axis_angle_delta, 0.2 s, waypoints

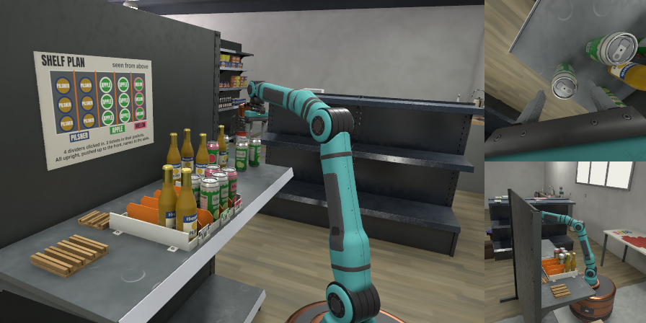R 607 -505 162, 0 0 -100, 62 78 0, 79. Base. Camera 98 1011 460, 34 -90 -26, -93 -36 4

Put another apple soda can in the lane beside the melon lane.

position: -0.1 -0.1 -3.2; rotation: 0.01 0.03 -1.00 2.3; gripper: 7.0
base: 0.0 0.0 0.0
